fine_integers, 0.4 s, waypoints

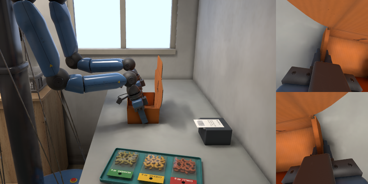R 536 -85 22, 33 0 -94, 2 -100 0, 14. L 532 144 40, 36 0 -93, 2 -100 1, 14. Base. Camera 493 -1216 568, 1 94 -33, 100 -1 0
53555,-8455,2153,-30962,-313,-5266,1364,53243,14426,4045,30882,390,5679,1425,0,0,0

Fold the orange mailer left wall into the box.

53653,-8403,1314,-30887,-375,-5424,1112,53459,14622,775,30987,375,5556,1135,-24,-35,-2
